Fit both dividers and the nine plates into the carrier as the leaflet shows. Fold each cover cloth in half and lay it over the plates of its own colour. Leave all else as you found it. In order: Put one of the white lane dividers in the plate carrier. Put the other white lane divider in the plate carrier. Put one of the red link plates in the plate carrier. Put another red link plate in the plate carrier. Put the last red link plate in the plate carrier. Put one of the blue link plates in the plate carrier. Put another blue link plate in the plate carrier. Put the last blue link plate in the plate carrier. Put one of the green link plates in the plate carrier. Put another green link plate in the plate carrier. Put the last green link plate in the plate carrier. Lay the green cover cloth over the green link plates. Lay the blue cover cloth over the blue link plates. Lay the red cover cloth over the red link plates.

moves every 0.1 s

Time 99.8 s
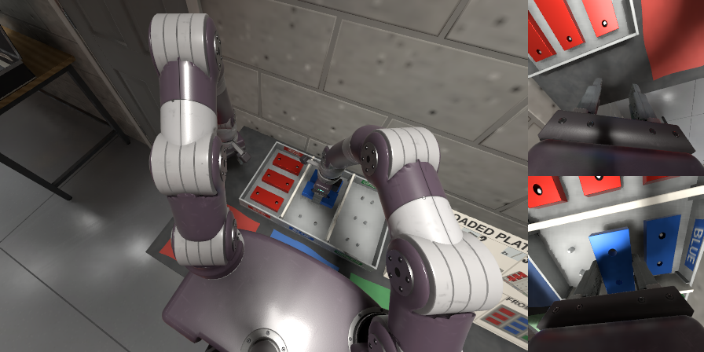C560 R551689338500600499548501588054e555574299 L476671359500600500414501448050e476549329

R500506499
R500503499
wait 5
R501498499
hold
hold
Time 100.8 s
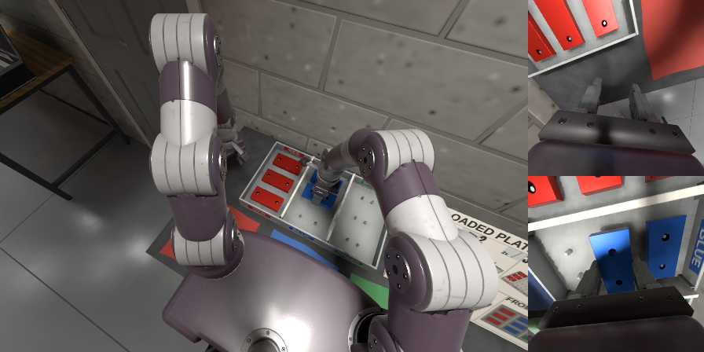C560 R552691339500600500548500588054e555576300 L476671359501600500414501448050e476549329

hold
R501499498
R501501498501501500500
R501503498
R500504498
R500504499
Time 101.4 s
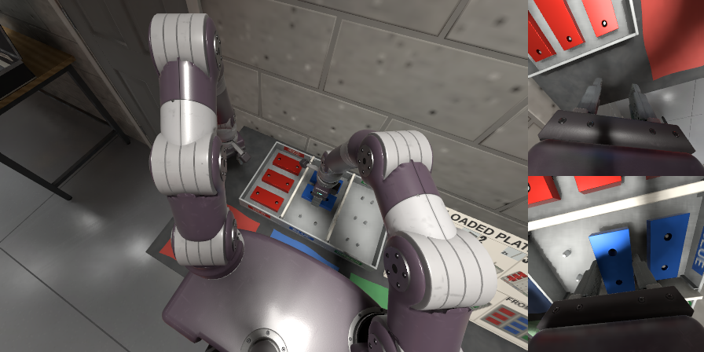C560 R552693338500600500549500587054e555577300 L476671359501600500414501448050e476549329

R500504499
R501504498
R501504498
R500503499
R500504498
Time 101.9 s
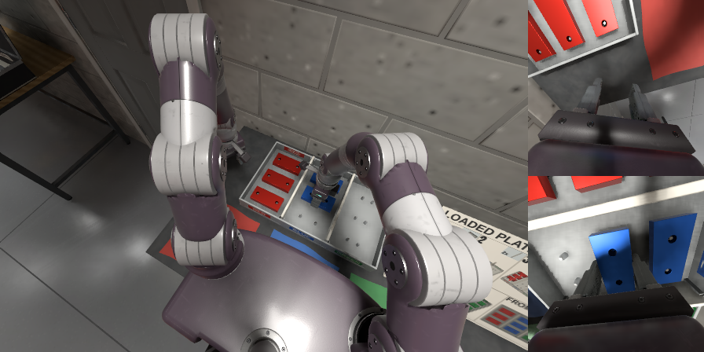C560 R552696338500600500549500587054e555579301 L476671359501600500414501448050e476549329

R501504499
R501504499
R501504499
R500504498
R500503498
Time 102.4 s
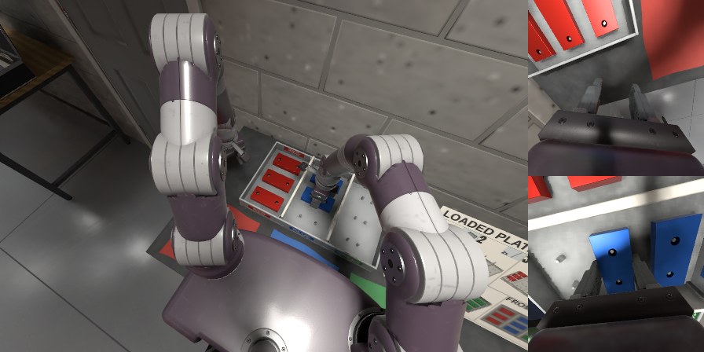C560 R552698339500600500549500587054e555581302 L477671359501600501414501448050e476549329

R501498499
hold
hold
R500498498
hold
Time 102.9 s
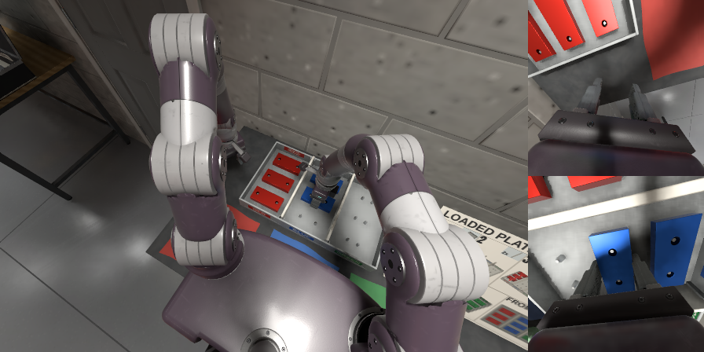C560 R552698338500600500549500587054e555581302 L476671359501600500414501448050e476549329

hold
R500499499500500500514
R500499499500500500509
hold
hold
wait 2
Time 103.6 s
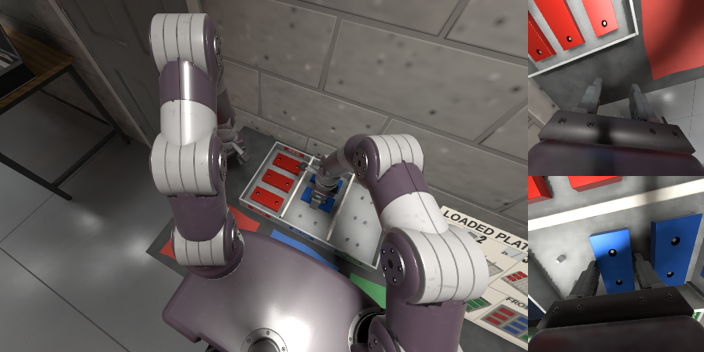C560 R552698338500600500549500587063e555581302 L476671359501600500414501448050e476549329

R501495498
R501489498
R501482499
R500477499
R501471499
